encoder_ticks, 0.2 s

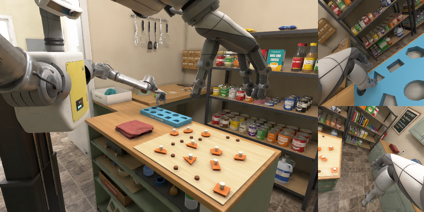R joints 1 124 14 123 101 -54 45, 532 -415 436, 0 0 -100, 100 0 0, 104, tips 9 -10 133, 25 112 135, 7 113 135, -11 113 131. L joints -2 85 -20 98 42 -46 66, 535 704 91, 4 4 -100, -82 -57 -5, 22, tips 14 -24 134, 17 -77 135, 7 -47 81, -11 -44 71. Torso joints 810. Base. Camera 363 -772 515, 10 95 -28, 99 -10 0
2058,3459,2202,3448,3195,1439,2555,104,9,-10,133,25,112,135,7,113,135,-11,113,131,2030,3010,1824,3158,2526,1523,2798,22,14,-24,134,17,-77,135,7,-47,81,-11,-44,71,810,0,0,2048

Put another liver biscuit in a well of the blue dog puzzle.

2060,3457,2201,3448,3194,1438,2555,104,9,-10,133,25,112,135,7,113,135,-11,113,131,2090,2991,1787,3188,2546,1536,2716,22,14,-24,134,17,-77,135,7,-47,81,-11,-44,71,810,0,0,2048
